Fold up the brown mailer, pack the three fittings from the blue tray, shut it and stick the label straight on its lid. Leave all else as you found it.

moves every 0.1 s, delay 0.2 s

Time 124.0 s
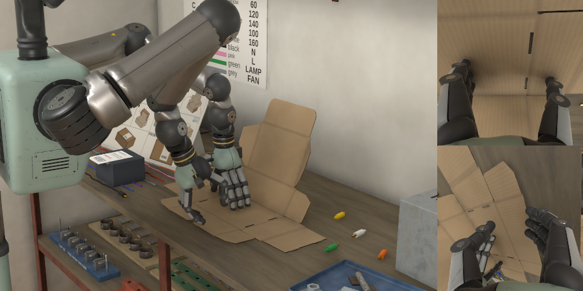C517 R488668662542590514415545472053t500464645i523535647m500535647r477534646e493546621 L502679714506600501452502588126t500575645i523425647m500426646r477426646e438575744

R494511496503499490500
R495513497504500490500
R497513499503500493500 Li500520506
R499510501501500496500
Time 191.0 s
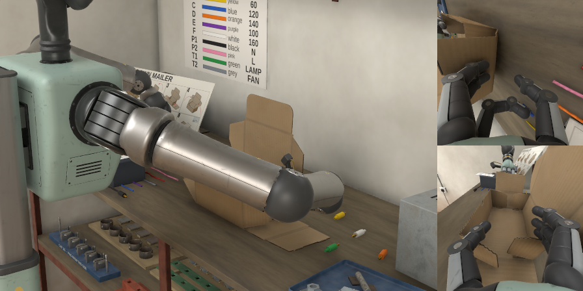C517 R524659679445518581578478558056t500466644i523540646m500540646r477546646e526617554 L478668743548570447453571552043t500516645i523456647m500456646r477522597e373584762

R497508498499499502500t500496501i500502500m500502500r500495500 L510502486498500498500i500498499
Rt500485504i500508501m500508501r500501501 L506501492i500497499
Rt500481504i500510501m500510501r500504501 L502500497499500499500
R498507499498500503500t500482503i500509501m500509501r500504501 Li500498500
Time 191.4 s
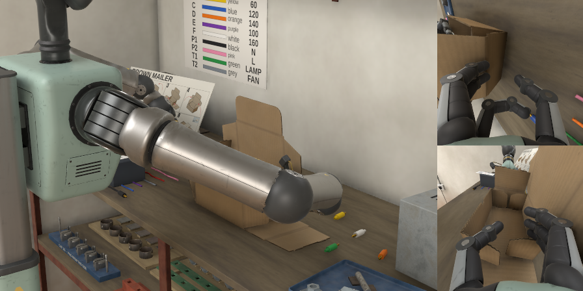C517 R524659679445518582578476558041t500476642i523535646m500535646r477540646e525617554 L481668738550567445455574550043t500516645i523455646m500456646r477522597e375586762

Rt500485501i500507500m500507500r500503500 Li500498501
R497508498t500488501i500505500m500505500r500502500 Li500499502
Rt500490500m500504500 Li500500502
Rt500491500i500503500 Li500502502
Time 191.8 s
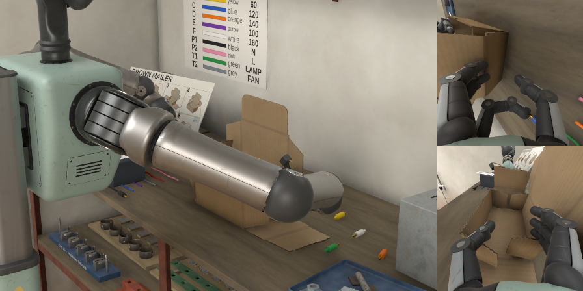C517 R524659679445518581578477558063t500463645i523544647m500544647r477546647e526617554 L481668738550567445455574549043t500516645i523454646m500456646r477522597e375586762

Rt500492500r500499500 L500500499i500504501
Rt500493500r500499500 Li500505500
Rt500493500m500501500 Li500506498
Rr500499500 Li500503498
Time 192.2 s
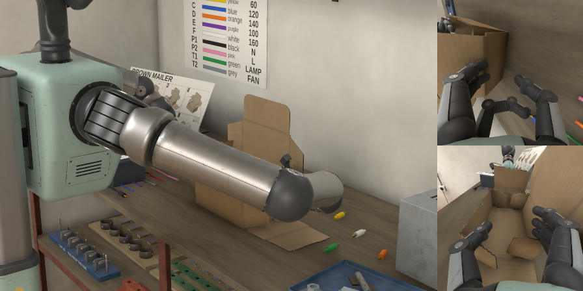C517 R524659679444518581578478558071t500458645i523547647m500547647r477549646e526617554 L481668738550566445455575549043t500516645i523455648m500456646r477522597e375586762

Li500501497
Li500499498
Ri500501500 Li500497499
Rt500495500 Li500494501
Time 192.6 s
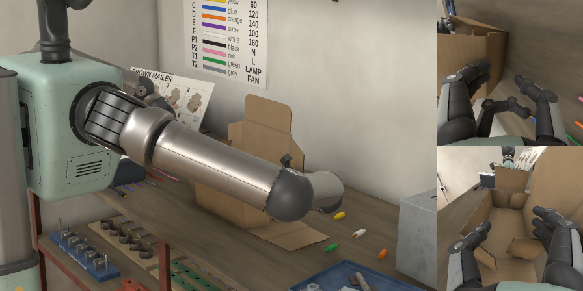C517 R524659679444518581578479559073t500456645i523547647m500547647r477550646e526617554 L482668738550567445455575549043t500516645i523458645m500456646r477522597e375586762

Rm500501500 L503498496500500499500i500496502
L508495490498501497500i500500503
L511492485495502495500i500502503
L512490484492503493500i500502503
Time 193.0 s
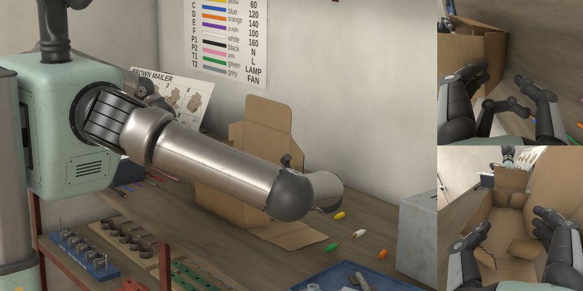C517 R524659679444518581578479559075t500455646i523548647m500548647r477550646e526617554 L483667736551565444457576548043t500516645i523455646m500456646r477522597e375587762

L512489485492504494500
L512489485495505495500i500498500
L512490484498505498500i500497497e516496501
L512491485501505501500i500493496
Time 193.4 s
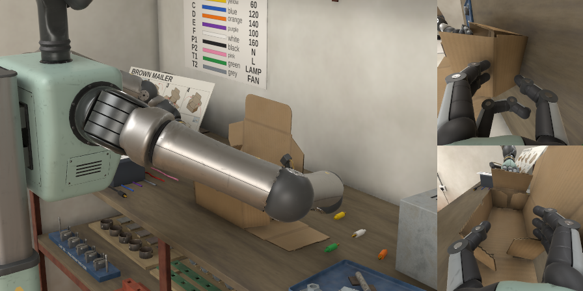C517 R524659679444518581578479559075t500455646i523548647m500548647r477551646e526617554 L487663730553555435465583543043t500516645i523457649m500456646r477522597e377589763

L511492487504504503500i500493496
L509494488506503504500i500494496
L507497490509502506500i500501500m500499500
L505501493512501509500i500504502
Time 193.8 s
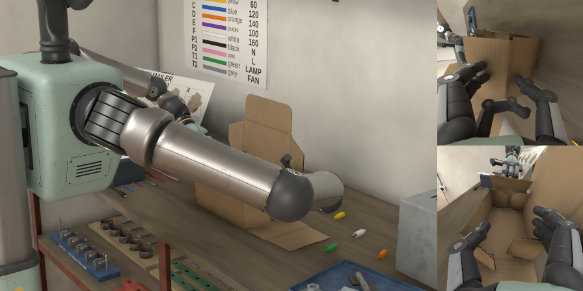C517 R524659679444518581578479559075t500455646i523548647m500548647r477551646e526617554 L493660723546559434466581548043t500516645i523451644m500456646r477522597e385585762

L503503496511500508500m500499501
L501502498506500504500
Li500502501m500501501
Lm500503500
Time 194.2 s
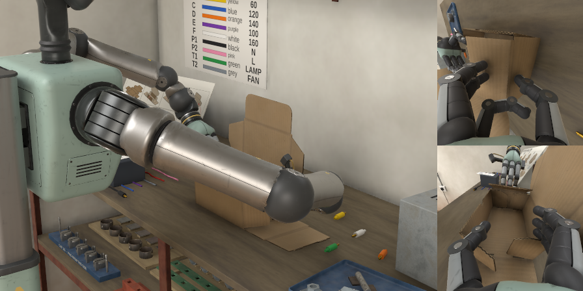C517 R525659679444518581578479559075t500455646i523548647m500548647r477551646e526617554 L494661721540572443459570559045t500516645i523454646m500454647r477522597e392580761

Lm500504499
Rt500510498i500490499m500490499r500487500 Lm500505499
R495509498t500522496i500484498m500484498r500481499 Lm500505499
R494509498t500532492i500479497m500479497r500476498 L500502499504500503500m500504499
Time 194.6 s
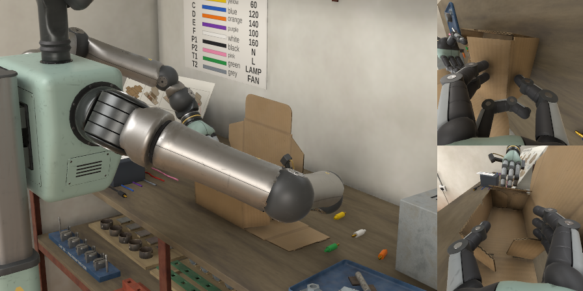C517 R524659679444518581578479558075t500455646i523547647m500548647r477551646e526617554 L494661721540572443459570559043t500516645i523455647m500456647r477522597e392580761

R494509499t500521495i500487499m500487499r500482499 L501506498510500507500
Rt500505499i500498500m500498500r500491500 L501511497511500508500t500499500m500501500
R497508499t500489503i500506501m500506501r500498501 L501514498m500499501
Rt500484504i500509501m500509501r500500501 L500514500m500496502
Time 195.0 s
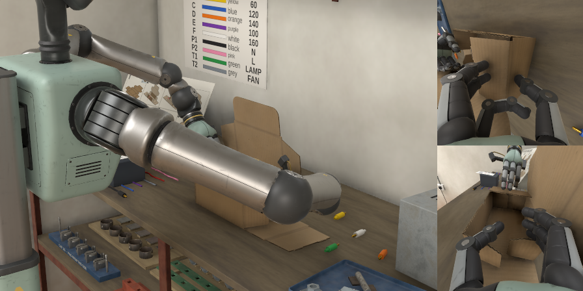C517 R523660679445518582578476558028t500482640i523528645m500528645r477537645e525618553 L494663721534580451455560566041t500516645i523456647m500458646r477522597e397577760

Rt500484503i500508501m500508501r500500501 L499513501m500496502
Rt500486503i500506501m500506501r500501501 L499509500504500501500i500501500m500497502
Rt500488501i500504500 L499504498510500502500i500502500m500500501e510488496
Rt500490501i500503500m500503500 L500500496515500500500t500501500i500504500m500504500
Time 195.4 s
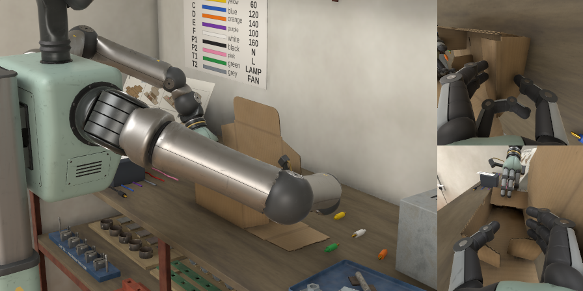C517 R523659679445518582578477558048t500471643i523537646m500537646r477540646e525618553 L494668721533581452454559567045t500516645i523454647m500453647r477522597e398578760

Rt500491501r500499500 L500498495517499498500i500506500m500504499
Ri500502500m500502500r500500499 L499497495518499497500i500507500r500499503
L498496496518499496500i500507500m500501499r500498504
Rt500494500 L498495497518498495500r500498505
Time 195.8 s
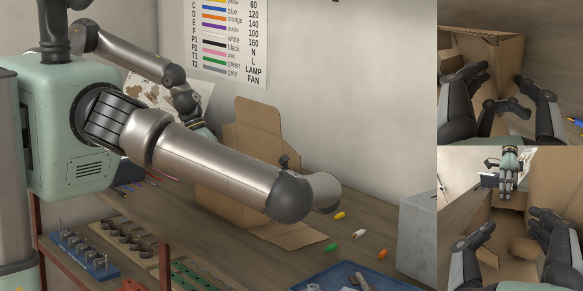C517 R523659679445518581578478558059t500464645i523540646m500540646r477542647e525618554 L494668720536590474454542578043t500516645i523456646m500456647r477522596e401571758

Rm500501500r500499500 L498495498517497494500i500503501r500498504
L498496499515497495500i500499501r500499502
Rt500495500i500501500 L499497499512498495500i500496501r500500498
L499498500509498497500i500494500r500501497
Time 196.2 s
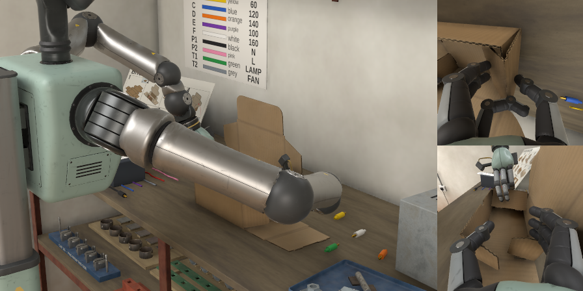C517 R523659679444518581578478558061t500462645i523541646m500541647r477544646e526618554 L494666720544590497453526585043t500517645i523458647m500456647r477520601e404567756

L499499500i500493499
Lr500501498
Li500499499
Li500505499
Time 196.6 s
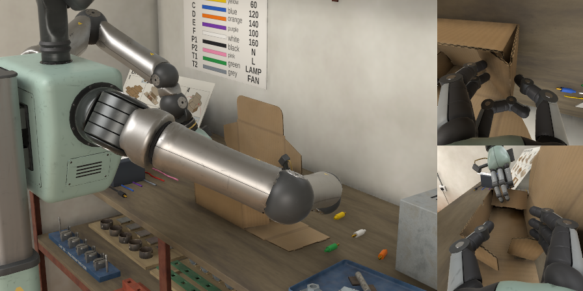C517 R523659679444518581578478558062t500461645i523541646m500541647r477544646e526618554 L493665720546588505452520586043t500517645i523451646m500456647r477521598e406566755

Li500511499
Lt500499500i500515500
L499501501t500498500i500516500
Li500514501
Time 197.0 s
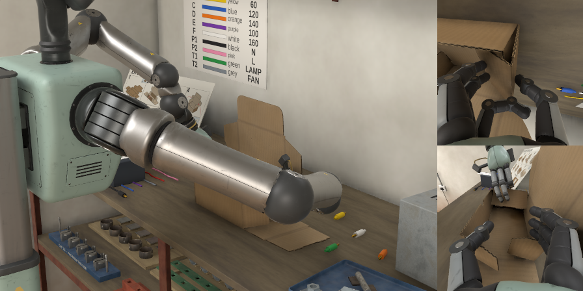C517 R523659679444518581578478558062t500461645i523541646m500541647r477544646e526618554 L494665719546588505452520585044t500517645i523454646m500456647r477521597e406566755

Lt500497499i500513501
Lt500496499
L499502502501500500500t500496498i500511501
hold
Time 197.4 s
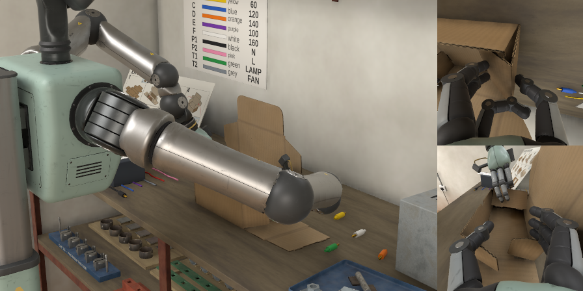C517 R523659679444518581578478558062t500461645i523541646m500541647r477544646e526618554 L494665719547588504452521585043t500517645i523457647m500456647r477521597e406566755

hold
hold
hold
hold
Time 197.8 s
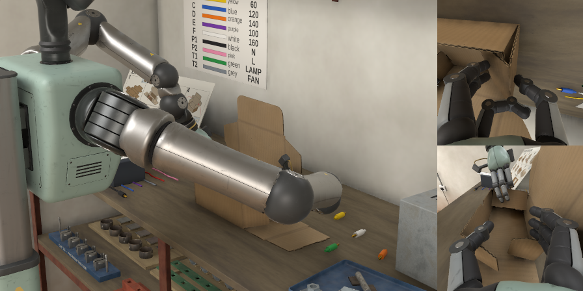C517 R523659679444518581578478558062t500461645i523541646m500541647r477544646e526618554 L494665719547588505452521585042t500515644i523458648m500456647r477521597e406566755

Lt500492500i500511499m500511500
Lt500488499i500517499m500512501
Lt500489499m500511502
Li501511499m500511501
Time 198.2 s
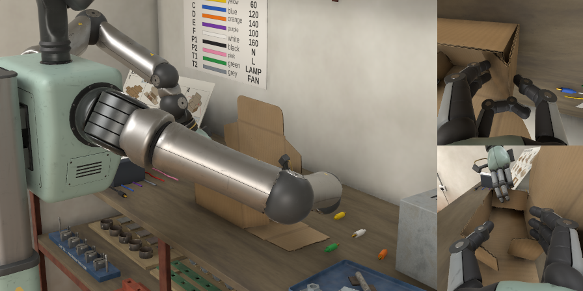C517 R523659679444518581578478558062t500461645i523541646m500541647r477544646e526618554 L494665720546588505452520585031t500511645i523463648m500463647r477521597e406566755

Li501507499m500512500
Li502507499m500513499
Li502508499m500513499
Lt500495498i502508499m500513499
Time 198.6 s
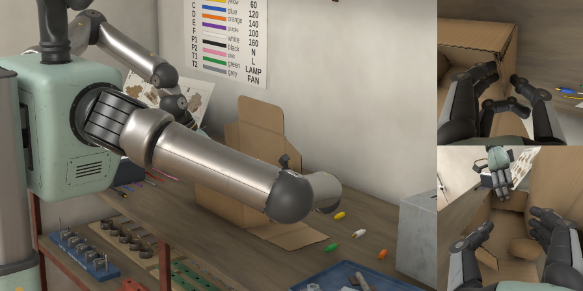C517 R523659679445518581578478558062t500461645i523541646m500541647r477544646e526618554 L493666720546588505452520585016t500508645i523470648m500474648r477521597e406566755

hold
hold
Li500508499
Li500510498
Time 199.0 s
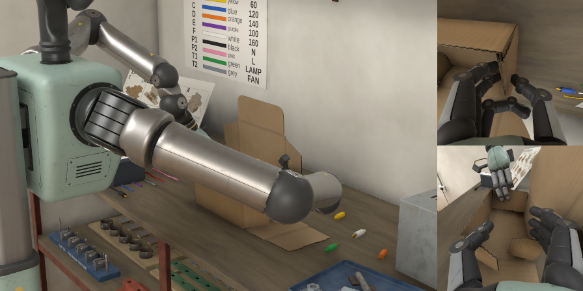C517 R523659679444518581578478558062t500461645i523541646m500541647r477544646e526618554 L493665720547588505452520586014t500509646i523473648m500477650r477521597e406566755

Li500511498
Li500511497
Lt500493497i500511497m500509498
L500504501
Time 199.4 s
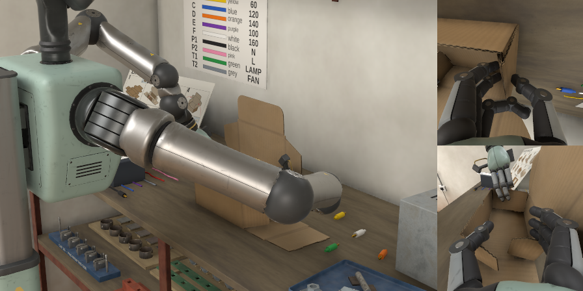C517 R523659679444518581578478558062t500461645i523541646m500541647r477544646e526618554 L494665720547588505452520585014t500510646i523474648m500478650r477521597e406566755

L500507501e505502499
L500508501
L500511501502500501500
L500512501502499502500
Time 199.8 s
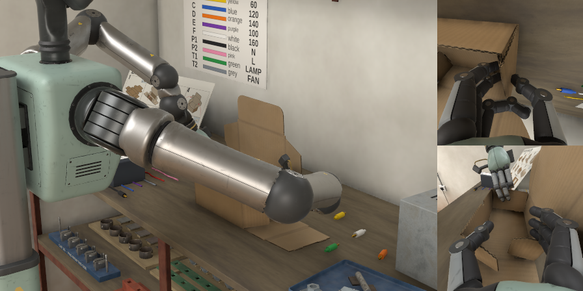C517 R523659679444518581578478558062t500461645i523541646m500541647r477545646e526618554 L494666720547588505452520585013t500509645i523475647m500478649r477521597e406566755

L500511500502499503500
L500509500504499503500
L500509500506498504500r500500501
L500510499506497505500r500500502
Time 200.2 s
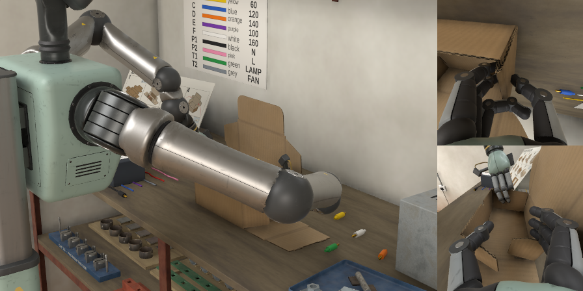C517 R523659679445518581578478558062t500461645i523541646m500541647r477545646e526618554 L494668720545589509450516585012t500509645i523477646m500479649r477522596e410566754

L500510499506497506500i500508498r500500504
L500510500504498504500i500509498r500499507
Li500510497r500498509
Li500511497m500506499r500496511
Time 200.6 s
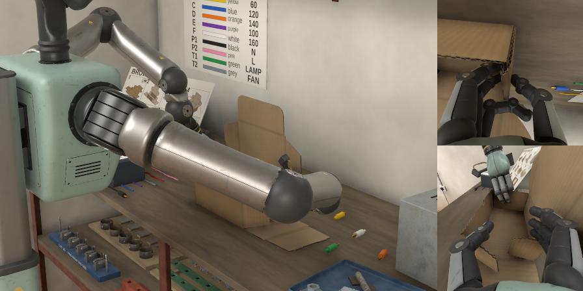C517 R523659679444518581578478558062t500461645i523541646m500541647r477545646e526618554 L494668720540590518446507584009t500509645i523481646m500482649r477523594e418564749

hold
hold
Li500508497m500504499r500498500
L500509500500500502500i500510497m500506499
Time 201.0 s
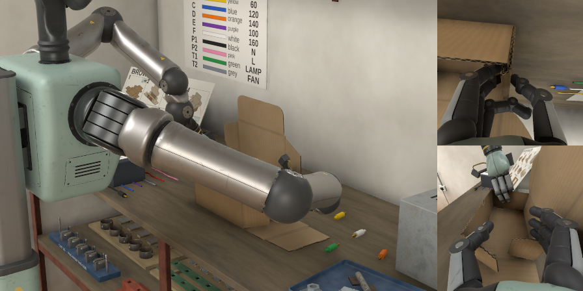C517 R523659679445518581578478558062t500461645i523541646m500541647r477545646e526618554 L494669720540590519446507584006t500508645i523486645m500485648r477523597e418564749

L500510500502498504500i500511496m500508498
L500510499504497505500i500511496m500509498
L500510500505497505500
L500511500505498505500
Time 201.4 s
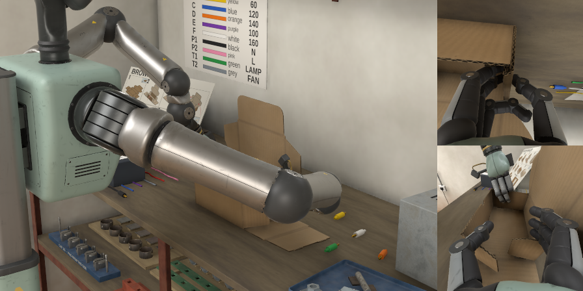C517 R523659679445518581578478558062t500461645i523541646m500541647r477545646e526618554 L494669719537590523444503583005t500509645i523487645m500487648r477523592e422564747

L500511500505498505500i500508497
L500511500504498504500
L500511500503499503500
L499512501502500503500
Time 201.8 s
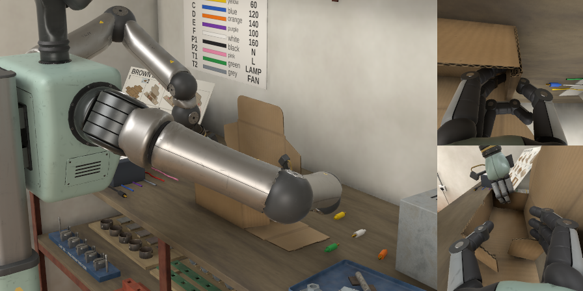C517 R523659679444518581578478558062t500461645i523541646m500541647r477545646e526618554 L494670719532590530441495580005t500510645i523488644m500487649r477524590e429563742

L499513501e509503494
L499513501e508504495
R497509500 Lr500498505
hold
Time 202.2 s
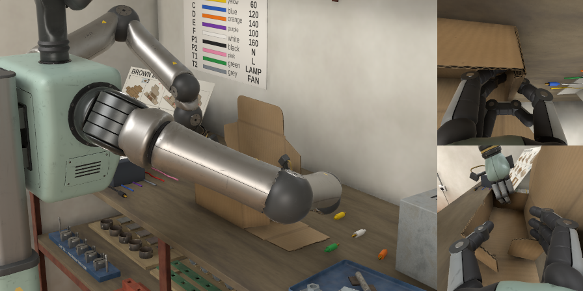C517 R523659679444518581578478558062t500461645i523541646m500541647r477545646e526618554 L495670719531590531440493580005t500510646i523488644m500487649r477525588e431562740

hold
hold
R496509502500504501500
R495509504500508501500
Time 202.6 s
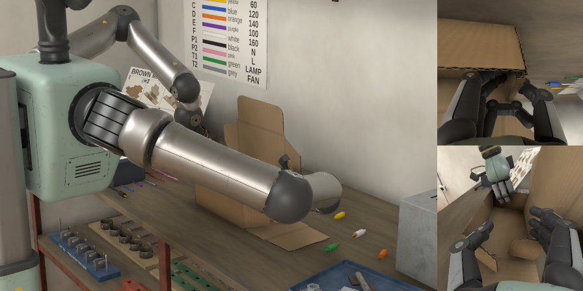C517 R523659679444518581578478558062t500461645i523541646m500541647r477545646e526618554 L495670719531590531441492580005t500511646i523489644m500488649r477525586e431562740

R494509505500511501500
R494509505500512501500e492507486
R494509505500510502500
R495509504500509502500
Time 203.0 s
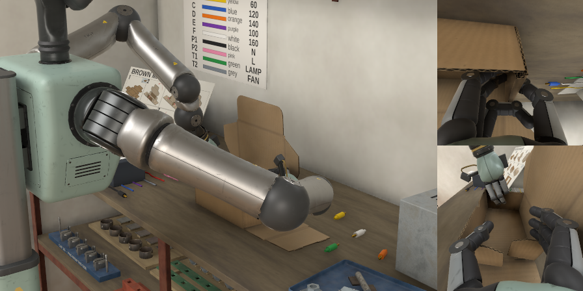C517 R522659681456518588586478547063t500461645i523542646m500541647r477544646e523620549 L495670719531590532441492580005t500511646i523489644m500488649r477525586e431562740

R496509503500507501500
R498509502500504501500
hold
hold
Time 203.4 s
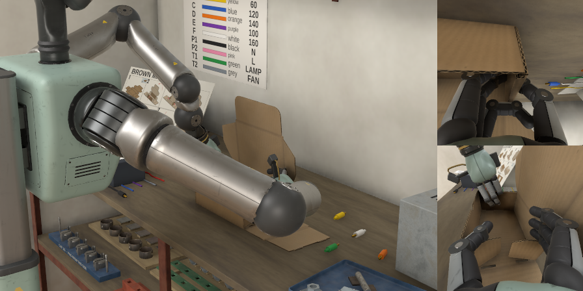C517 R522659682465518592590478539064t500459645i523542646m500541647r477545646e522621547 L495670719531590532440492580005t500511646i523489644m500488649r477525586e431562740

R498501500500501501500t500509499i500491500m500491500r500489500 L499510501
R499493499500501500500t500519497i500486499m500486499r500483499 L499507500500502501500
R503488494500498495500t500530493i500481498m500481498r500478498
R508485487500494488500t500530490i500483497m500483497r500481497
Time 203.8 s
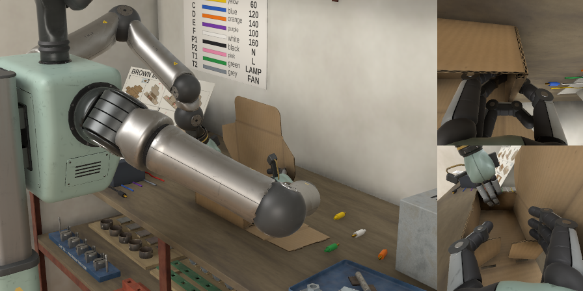C517 R522659682465518592590479538057t500462645i523538646m500537647r477541646e521620546 L495670719531590531441492580005t500511646i523489644m500488649r477525586e431562740

R513489478499491480500t500490502i500505501m500506501r500505501
R517493473499489475500m500511502r500513503
R512496481499492483500r500516503
Rr500511501
